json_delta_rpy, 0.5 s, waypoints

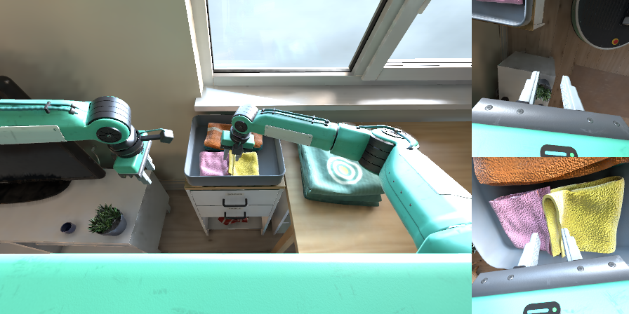R 575 19 832, 0 23 -97, 2 -97 -23, 36. L 416 248 974, 1 0 -100, -100 -1 -1, 36. Base. Head 0 54. Camera 128 2 1460, 58 0 -81, 0 -100 0

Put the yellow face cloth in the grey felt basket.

{"right": {"position": {"x": -3.6, "y": -11.6, "z": 50.1}, "rotation": {"roll": -6.4, "pitch": 0.1, "yaw": -0.1}, "grip": 0.41}, "left": {"position": {"x": 0.0, "y": -0.3, "z": 0.1}, "rotation": {"roll": 0.1, "pitch": 0.0, "yaw": 0.0}}, "base": {"forward": -0.1, "left": -0.2, "turn_left": 0.0}}
